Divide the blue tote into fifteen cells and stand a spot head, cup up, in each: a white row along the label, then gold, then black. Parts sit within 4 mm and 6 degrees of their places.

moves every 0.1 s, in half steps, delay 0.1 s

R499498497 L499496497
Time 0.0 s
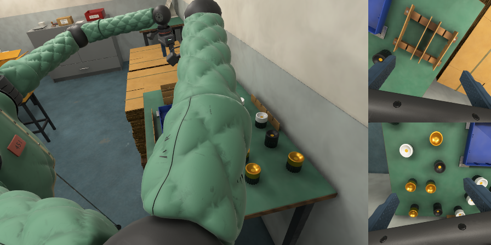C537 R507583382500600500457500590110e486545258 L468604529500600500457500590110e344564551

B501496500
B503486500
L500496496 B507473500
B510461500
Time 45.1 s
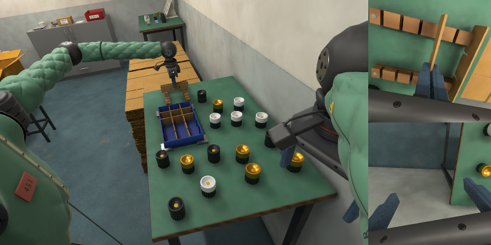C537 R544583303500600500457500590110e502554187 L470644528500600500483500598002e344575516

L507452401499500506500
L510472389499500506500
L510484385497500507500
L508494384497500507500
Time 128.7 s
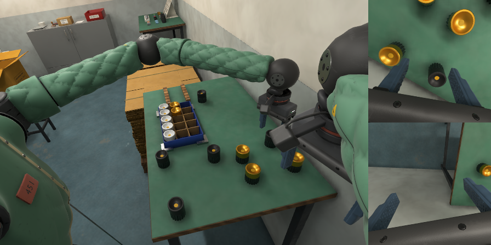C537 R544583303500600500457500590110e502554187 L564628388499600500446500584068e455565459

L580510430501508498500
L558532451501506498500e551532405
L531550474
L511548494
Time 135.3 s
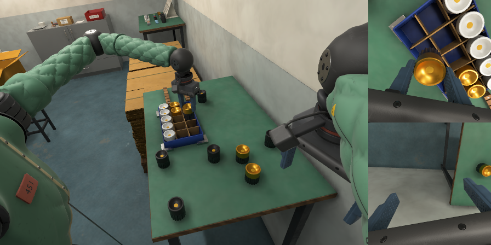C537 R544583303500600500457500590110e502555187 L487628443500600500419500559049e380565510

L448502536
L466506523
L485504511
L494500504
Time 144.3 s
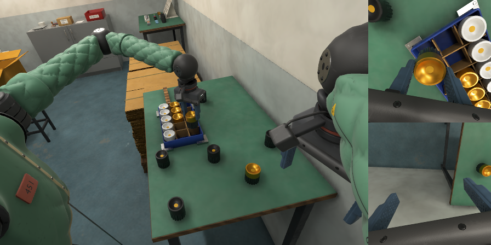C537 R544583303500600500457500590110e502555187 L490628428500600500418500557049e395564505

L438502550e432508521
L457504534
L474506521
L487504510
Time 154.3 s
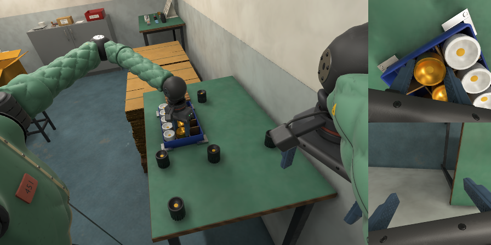C537 R544583303500600500457500590110e502555187 L480647424500600500418500557049e389572508

hold
L498498499
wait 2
L497498501498500499519
hold
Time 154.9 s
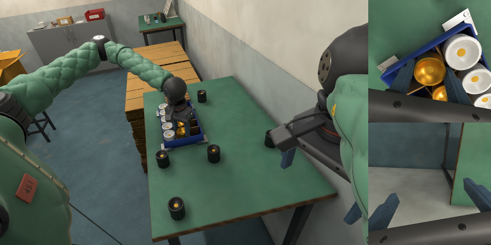C537 R544583303500600500457500590110e502555187 L480647424500600500418500557049e389572508

hold
hold
L497488501
L497470501
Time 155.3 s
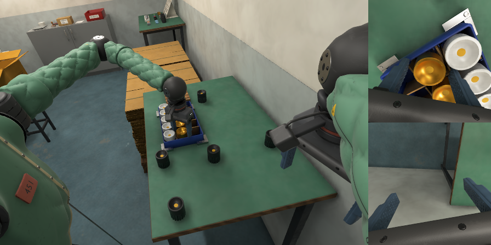C537 R544583303500600500457500590110e502555187 L480647424500600500418500557068e389572508

L495446496
L490424487
L478426469e512464492
L461450442
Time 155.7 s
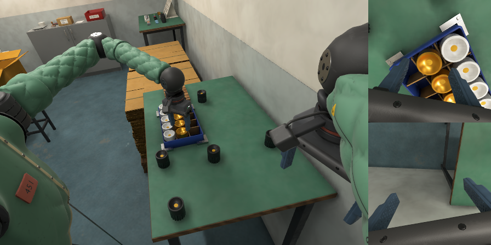C537 R544583303500600500457500590110e502555187 L479636422500600500418500557068e388568508

L448476423
L444492417
L443500415
L444504417e547498481
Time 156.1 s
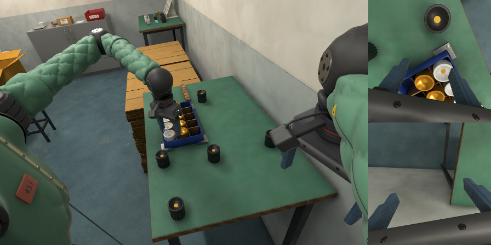C537 R544583303500600500457500590110e502555187 L469631406500600500418500557068e392564506

L454512430
L465526450
L478534471
L489530489
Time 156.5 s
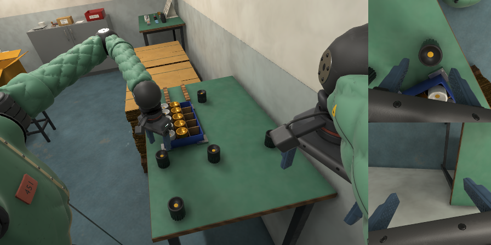C537 R544583303500600500457500590110e502555187 L461635393500600500418500557068e401564503

L494518498
hold
L498500499
L498498499
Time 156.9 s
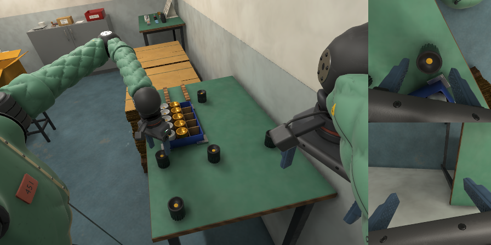C537 R544583303500600500457500590110e502555187 L460639392500600500418500557068e402567503

hold
L499504502
L498518504
L497528503
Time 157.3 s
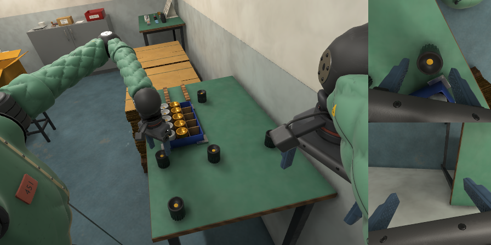C537 R544583303500600500457500590110e502555187 L461640392500600500418500557068e402567503

L497536501
L497532501e508518497
L497524501
L497510501501500498500
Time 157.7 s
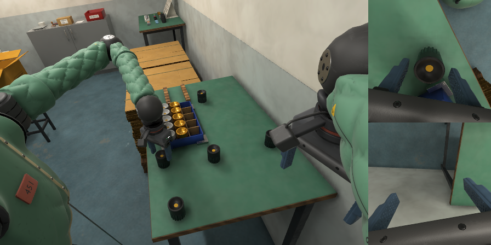C537 R544583303500600500457500590110e502555187 L460647392500600500418500557068e403571502

L497504501
hold
hold
L498498499500500500460
L498498499500500500460
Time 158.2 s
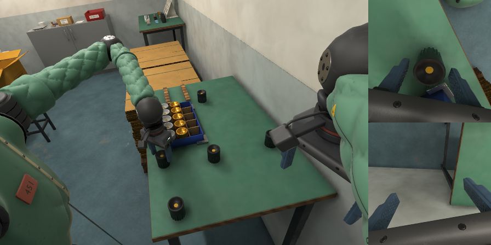C537 R544583303500600500457500590110e502555187 L460648392500600500418500557068e403572502

L497498501500500500460
hold
hold
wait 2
L498498499500500500460
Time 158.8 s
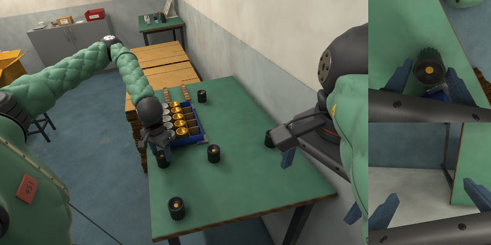C537 R544583303500600500457500590110e502555187 L460648392500600500418500557049e403572502

L498498499500500500490
L497498501500500500490
L497486501500500500490
L497466501
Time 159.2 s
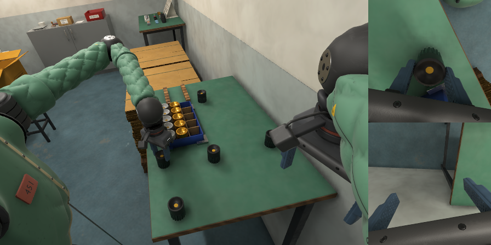C537 R544583303500600500457500590110e502555187 L461648392500600500418500557049e404572502

L501440509
L505416524e475456507
L510414548e454458517
L517428572e439472522
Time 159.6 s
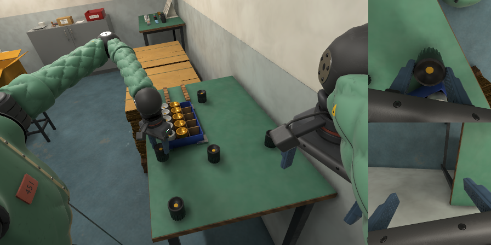C537 R544583303500600500457500590110e502555187 L462635396500600500418500557049e397563504

L522456592e430492527
L524478602e431504525
L528490608e433512524
L527496605e442510519
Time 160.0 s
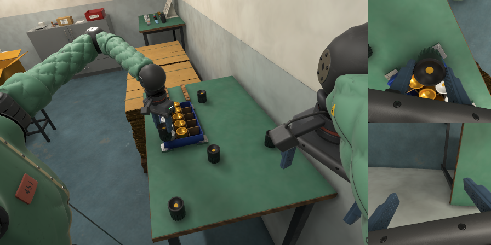C537 R544583303500600500457500590110e502555187 L466627412500600500418500557049e385562509

L527496605
L526496609
L524498606
L526498607
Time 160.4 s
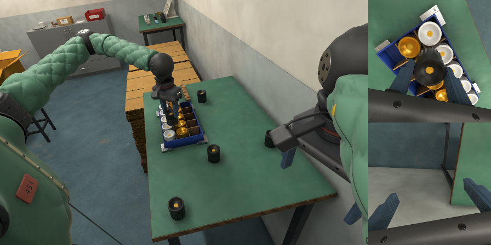C537 R544583303500600500457500590110e502555187 L472627434500600500418500557049e373564512

L527498605e476506505
L528496608e481500503
L525496604
L525498604
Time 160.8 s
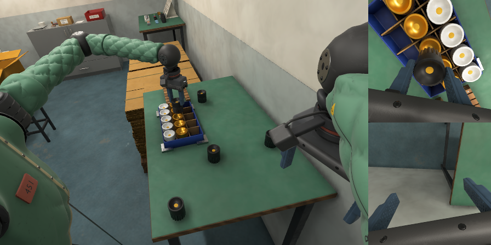C537 R544583303500600500457500590110e502555187 L479627459500600500418500557049e364566514

L523502594
L519504578
L515508556
L507510534
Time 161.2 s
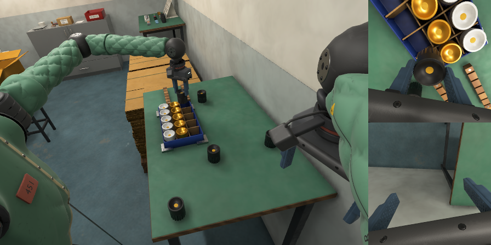C537 R544583303500600500457500590110e502555187 L483628476500600500418500557049e362567514

L503510514
hold
L498498499
L498496499
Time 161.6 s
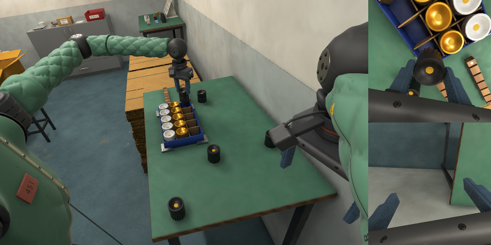C537 R544583303500600500457500590110e502555187 L484630481500600500418500557049e362569514

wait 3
L499496497
Le512494498
hold
hold
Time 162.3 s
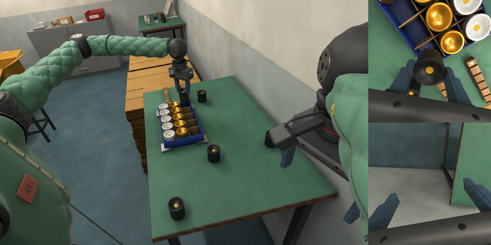C537 R544583303500600500457500590110e502555187 L485630481500600500418500557049e362568514

hold
L498514499
L498532499
L498542499
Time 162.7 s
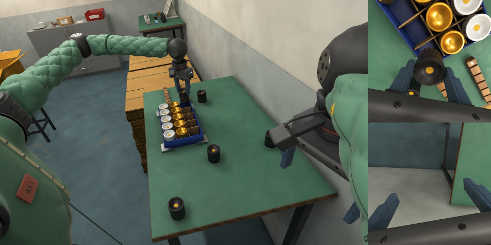C537 R544583303500600500457500590110e502555187 L485631481500600500418500557049e362568514

L499542502
L498546499
L498548499
L498538499e513512499
